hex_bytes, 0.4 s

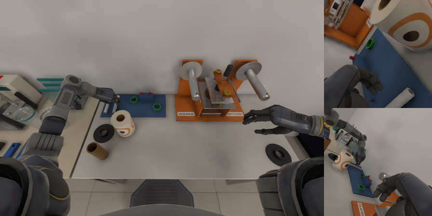R 338 407 208, -41 88 24, -77 -47 44, 49, tips 15 15 125, 24 79 126, 6 79 125, -10 40 66, -21 39 59. L -310 602 471, 4 96 29, -100 4 1, 41, tips 15 -19 124, 24 -75 125, 7 -75 125, -10 -40 66, -22 -39 59. Base. Head 0 54. Camera 670, 0 81 58, 100 0 0

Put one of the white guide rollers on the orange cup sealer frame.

8008008008008008007DF8008008008008008008008008008008008008008008008107F482F8008008009847FF7DB80080081A80080081A800800800800800800800800800800800800
